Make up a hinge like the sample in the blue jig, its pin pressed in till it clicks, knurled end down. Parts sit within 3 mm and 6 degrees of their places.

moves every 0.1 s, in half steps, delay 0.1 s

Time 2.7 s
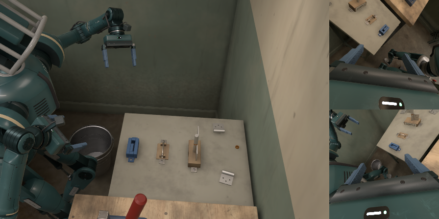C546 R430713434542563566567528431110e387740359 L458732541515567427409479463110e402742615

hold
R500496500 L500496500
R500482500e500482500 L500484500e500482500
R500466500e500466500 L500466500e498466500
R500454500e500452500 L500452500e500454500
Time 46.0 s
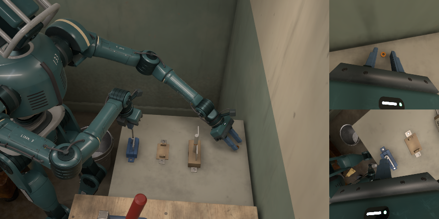C546 R470762482510597524592501460000e432708402 L582788482568564463452501412036e486726540

R500522498
R498528498 L502502500
R498530498
R498532500
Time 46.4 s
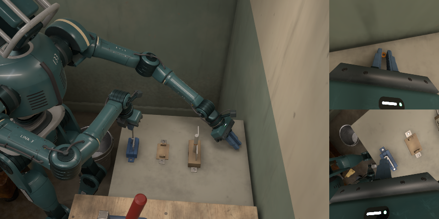C546 R470764482510596524592500460000e432709402 L583789481568564463451501413014e485726537

R498530500
R498530498
R498530498500500502500
hold
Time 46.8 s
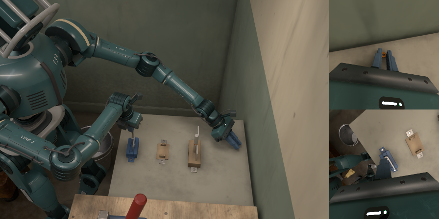C546 R471767483511596525592500460000e431711402 L583789481568564463452501413014e485726537

R498522498
R498510498
R498494498
R498480498
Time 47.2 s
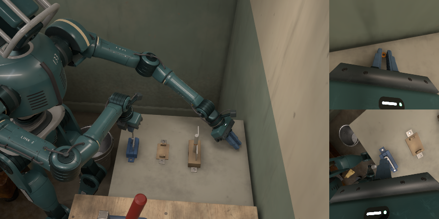C546 R470767482510596525592500460000e431711402 L583789481568564463452500412014e485726537

R500470500
R500476500
hold
hold
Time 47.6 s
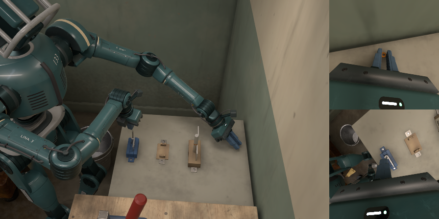C546 R470762482510597524592501460000e432709402 L583789481567564463452500412014e486726537

hold
R494500475500502500525 L498480500
R486500447500504498500 L492456501500502500500
R477498422501506496500 L472434498500510500500
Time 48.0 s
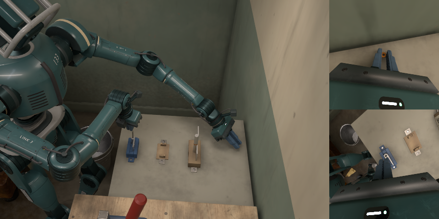C546 R470762479510597524591501459006e431708400 L583786482567564463452501412014e486726538

R471498409501506496500 L450428497500518500500
R470498403501506496500 L432426498500522500500
R472500403499506496500 L421424498500526500500
R475500409498506498500 L413424497500530502500
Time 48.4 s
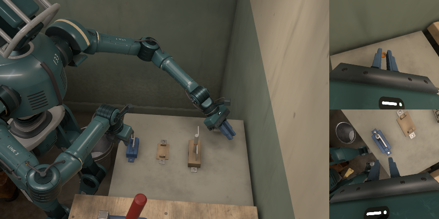C546 R464762460515596524589498455025e421708383 L572771481563564455441501419014e485719554

R476500420500506498500 L410428497500532502500
R480500432500506498500 L406436496500534502500e478456565
R484500445 L404440496500534502500
R491500468500502500500 L397446497500536502500
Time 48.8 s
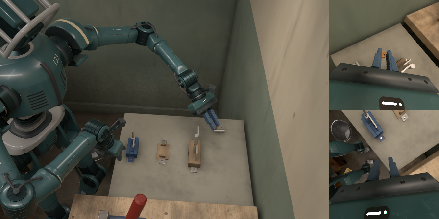C546 R459762443518596523587496451025e407707370 L553756481551564443425501434014e481711570

R498500490 L393452496500538502500
L391458496498538500500
L389468498498540500500
L385480497500540502500
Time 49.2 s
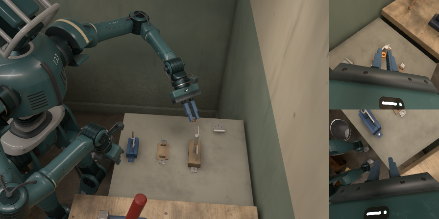C546 R458762441518596523587496451025e404707368 L530747480535564431410501456014e474705582

L383488497500540502500
L379502498500542502500
L381514500500542502500
L385522501500540502500
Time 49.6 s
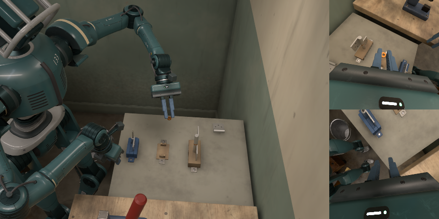C546 R458762441518596523587496451025e404707368 L506746480513564425401501484014e468703589

L389530500500538500500
L399536501500534500500
L411540501500532502500
L427538501500526502500
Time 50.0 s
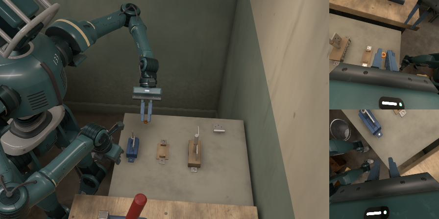C546 R458762441518596523587496451025e404707368 L484752481494565424400501509014e464703593

L439536501500520500500
L457532502500514500500
L475530502500510500500
L490518501
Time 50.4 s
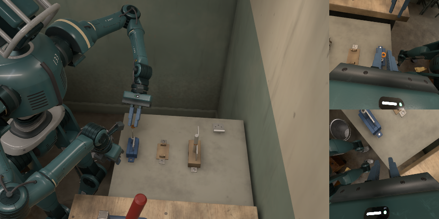C546 R458762441518596523587496451025e404707368 L473760481483565426403501523014e464705593

hold
L500500500
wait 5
L502506498
L505512497
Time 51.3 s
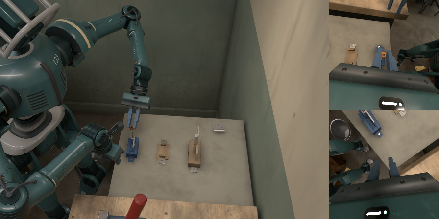C546 R458762441518596523587496451025e404707368 L472761481482565426403501524014e464705592

L503514496500500502500e507502495
L500514498e507498495
L500514498
L500516500
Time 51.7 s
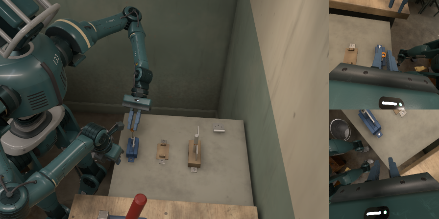C546 R458762441518596523587496451025e404707368 L472764480482564426403500524014e465706591

L500524500
L500532502
L500542502
L500534500
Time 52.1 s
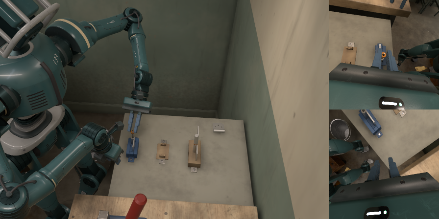C546 R458762441518596523587496451025e404707368 L472769480482564426403500524014e466707590

L498530500
L500524500
L502514500
hold
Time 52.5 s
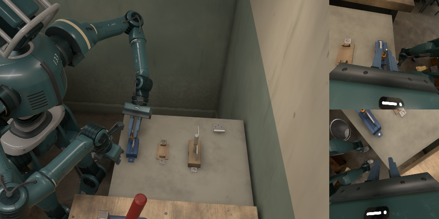C546 R458762441518596523587496451025e404707368 L472775480482564426403500524014e467710589

hold
L500502500500500500518
hold
L500502500
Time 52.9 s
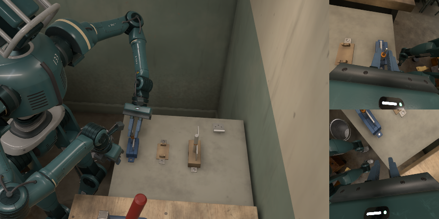C546 R458762441518596523587496451025e404707368 L472776480482564425403501524022e467710589

hold
hold
hold
L503488509500498500500
L508472526
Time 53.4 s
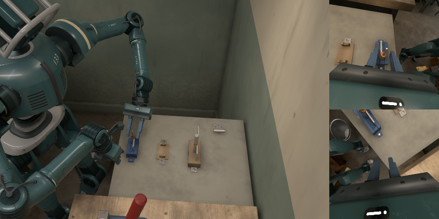C546 R458762441518596523587496451025e404707368 L472776480482564425403500524032e467710589

L531466537502486500500
L563476536504466503500
L589490527504450503500
L600504521504442503500
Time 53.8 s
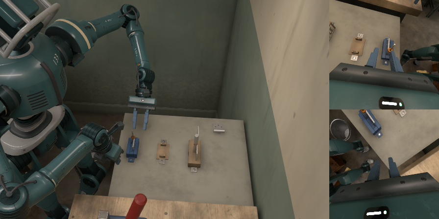C546 R458762441518596523587496451025e404707368 L481770487494565425400499508032e462705594

L601510517503440505504
L595512514503444505500
L593512516506444503500
L596512518506440503500
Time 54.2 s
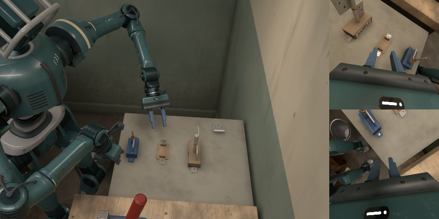C546 R458762441518596523587496451025e404707368 L502772491523567430406497467036e462705594

L604512522506436503500
L604512522505436505500
L604514522505436505500
L602514523506436503500
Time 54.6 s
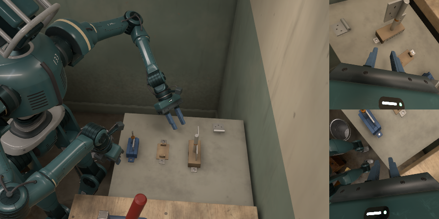C546 R458762441518596523587496451025e404707368 L524774495549571449430496428036e466710589

L598512523506436503500
L590512523506440503500
L580512522506448503500
L568510518506454503500e530520446
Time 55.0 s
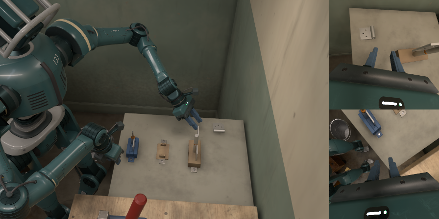C546 R458762441518596523587496451025e404707368 L543777500564573476467498406036e473718579

L556506514504460503500
L545504511504468503500
L533506509502478502500
L518502505500488500500
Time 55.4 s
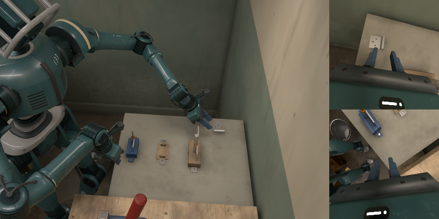C546 R458762441518596523587496451025e404707368 L555778503566575495493499400036e478722569

hold
L500500500
hold
hold
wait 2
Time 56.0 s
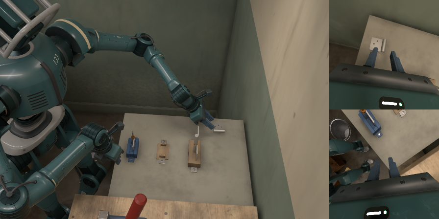C546 R458762441518596523587496451025e404707368 L556778504566575497496499400036e479723567

hold
L512518500502500500500
L522534499
L524542500
L522534499
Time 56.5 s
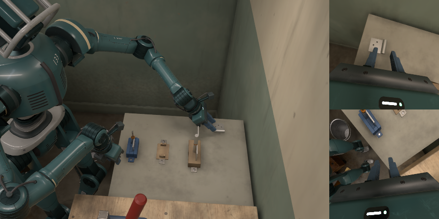C546 R458762441518596523587496451025e404707368 L559783503566575498497500400036e479724564

L516526500
L510520501
L504512499
hold
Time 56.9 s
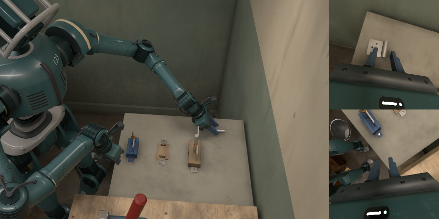C546 R458762441518596523587496451025e404707368 L562788504566575498497500400036e480727561

hold
L500498502500500500464
hold
L500500500
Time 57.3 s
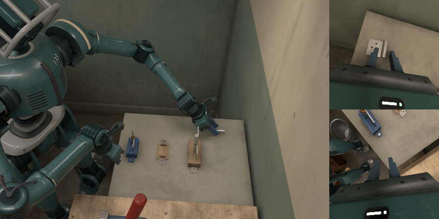C546 R458762441518596523587496451025e404707368 L562788504566575498496500400027e480727561

hold
hold
hold
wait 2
R502492498510512501507 L500478500
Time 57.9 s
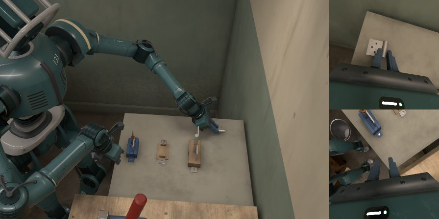C546 R458762441518596523587496451025e404707368 L562788504566575498497500400015e480727561

R505484497522524503500 L496454497500502500500
R507476493532536505500e461506478 L482430487497514504500
R507470493538542506500e455506477 L462422472495526509500
R509466493542546506500 L445418463492538513500
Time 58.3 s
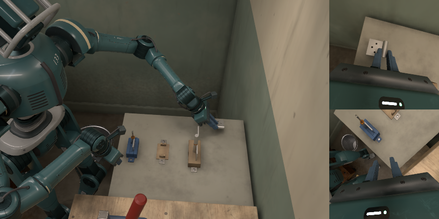C546 R460758440521591535576508435032e399708365 L559778502564577493490499401015e480724564

R509466493543546508500 L434420456490546513500
R512464490543548508500 L426420451486550512500
R514464490544548506500 L423424448484550512500
R514466490544548506500 L417428447481552507500
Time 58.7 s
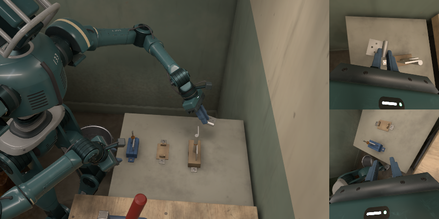C546 R462751438532579552549534419032e389711361 L545762492550580467459489409015e478715573

R512466490542546506500 L415432445477552503500
R512466488540544506500 L410440442474552500500
R512470490538540506500 L404444439470550498500
R513480496532534505500 L402456439467546491500
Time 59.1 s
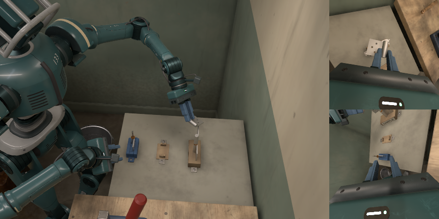C546 R464744436548563560519560422032e378713358 L527748480531573439429475434015e475711580

R518488503526526504500 L400466439464542486500e483498522
R521502511516516502500e510506503 L398478438462538482500
R522514517 L402490439461530480500
R514510514500502500500 L404506441461524478500
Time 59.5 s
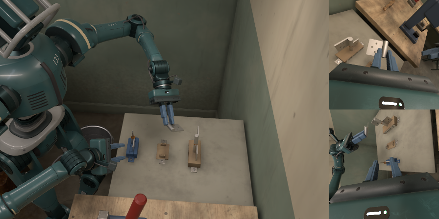C546 R468742437557555561505571430032e376715358 L506742468517552416411472464015e471711584

L405516443461518474500
R500500500500500500500 L415522449467512475500
L426524457471506477500
L439528465475502480500
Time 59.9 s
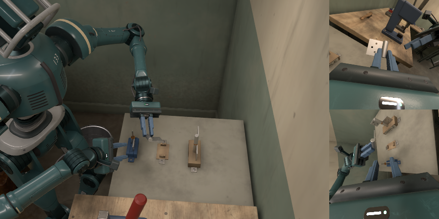C546 R469743438557555561505571430032e379716359 L487746456514527405404481481015e468721583

L450526472481500481500
L459522476484500483500
L466520481488500488500
L481512489491500493500e465540489
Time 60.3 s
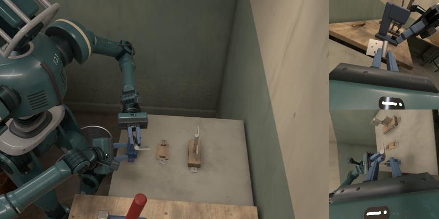C546 R470743438557555561505571430032e379716359 L477751451516511402402491483015e456742579

Le481520495
L498500500
hold
hold
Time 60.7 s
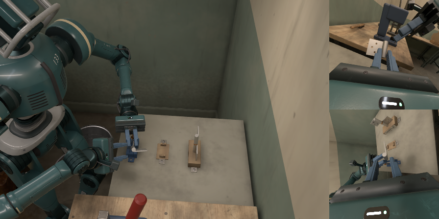C546 R470743438557555561505571430032e379716359 L476753450516508402402493483015e452747578

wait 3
R510514512
R521526523500502500500
R524530528
R521524523
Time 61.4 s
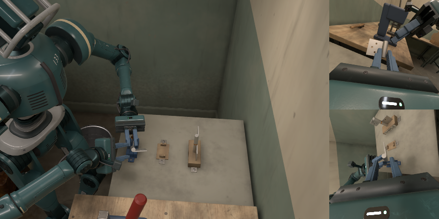C546 R472746440557555560505571430032e381718360 L476753450516508402402493483015e452747578

R515518518
R512514514
R507508507
R504502503498500500500
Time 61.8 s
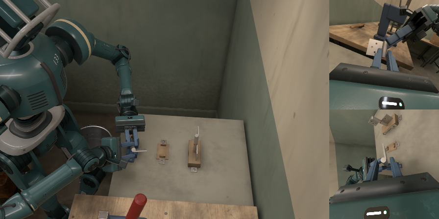C546 R475750444558555560504571430032e386721363 L476753450516508402402493484015e452747578

R500500500
R500500500500500500468
hold
hold
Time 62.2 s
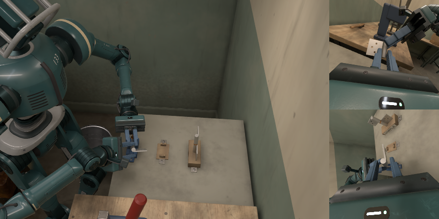C546 R476751445558556560504571430030e387721363 L476753450516508402402493484015e452747578

hold
hold
hold
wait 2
L500500500500500500515
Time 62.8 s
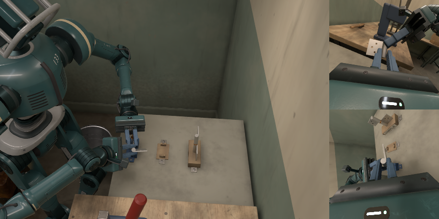C546 R476751445558556560504571430015e387721363 L476753450516508402402493484015e452747578

hold
hold
L500500500
L498496512
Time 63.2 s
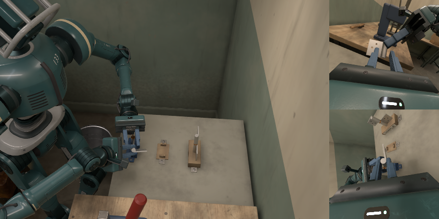C546 R476751445557556560504571430015e387721363 L476752450516508402402493484030e452747578

L497490536
R499498506499496496500 L510480556502498500500
R498498516493486491500 L540468560504494499500
R498500528488472486500 L566458556504492499500
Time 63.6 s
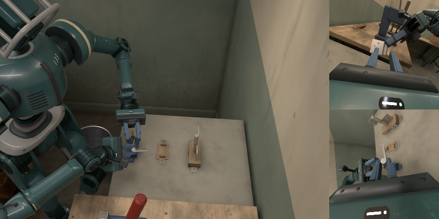C546 R476751445557555561507570429015e387722363 L477749458517509402402493482030e451741584

R496500538485464482500 L582456549506492499500
R496500542485460480500 L583460543506492499500
R496500540485462480500 L573464537504492499500
R497500534487466480500 L562468533504494499500
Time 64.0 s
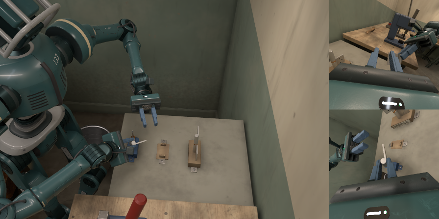C546 R475751453547555569535560428015e392721365 L493740468523513403403495477030e459721591

R495500534487466482500 L558470531504494499500
R495500534487466482500 L558470531504494499500
R495500534487466482500 L556470529504494499500
R495500534487464482500 L556470529504494499500
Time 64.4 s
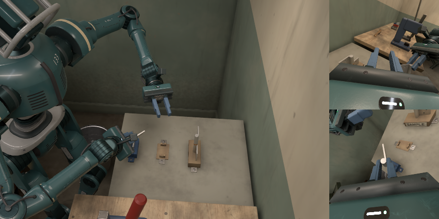C546 R474751461536557574560547435015e398721369 L505734474527516405404496472030e463706593

R496500540483460477500 L558470531504494499500
R495500544483456475500 L556472529504494499500
R494502544483456477500 L551474526504494501500
R494502540483458477500 L541478520502496500500
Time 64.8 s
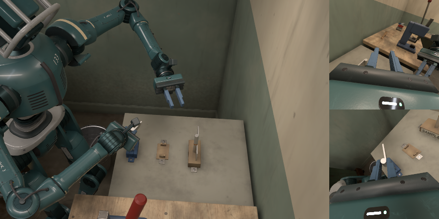C546 R473751469523561576583528452015e406721374 L517728481531518407405498468030e463698594

R494502538483460477500 L524484514
R496502538483458479500 L509494505502498500500
R497504534485464482500
R496504528488468484500
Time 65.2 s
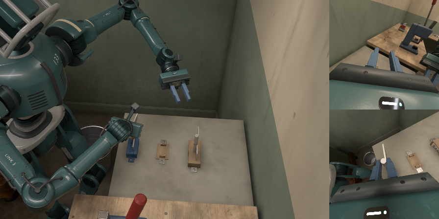C546 R472752478510568573597510478015e415720381 L522725483533520407406499467030e463694594

R497512520492476487500
R498518512495486491500
R499516506497494495500
hold
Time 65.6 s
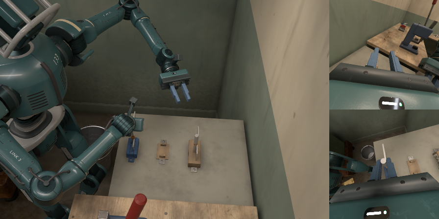C546 R472755481505571570600501493015e419719386 L522725483533520408406498466030e463694594

hold
R500500500
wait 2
R500506502502498500500
R501512504
R502514502
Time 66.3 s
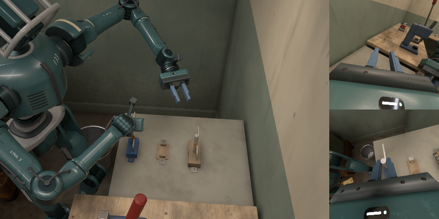C546 R472755482504571570600501493015e420720387 L522725483533520408406499466030e463694594

R500514502
R500514500
R500516500
R500520500
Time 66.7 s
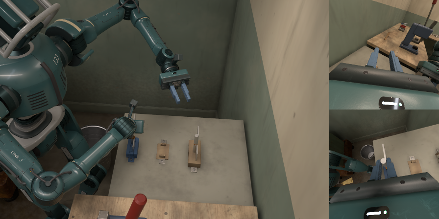C546 R472759482504571571600501494015e419722388 L522725483533520408406499466030e463694594

R500526500
R500528500
R500528500
R500524500
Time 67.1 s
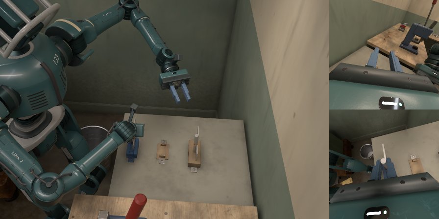C546 R472764482504571571600501494015e419724388 L522725483533520408406499466030e463694594

R500520500
hold
R500504500
hold
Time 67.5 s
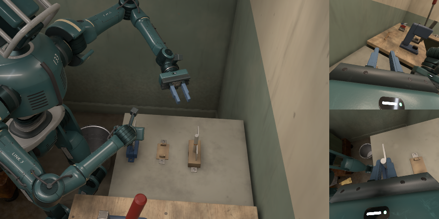C546 R472768482504571571600501494015e418727389 L522725483533520408406499466030e463694594

hold
R500500500500500500517
hold
hold
hold
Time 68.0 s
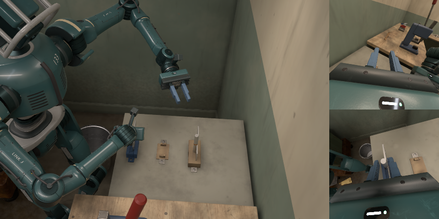C546 R472768482504571570600501494032e418727389 L522725483533520408406499466030e463694594

R499490494
R499474480
R497458463
R493452452
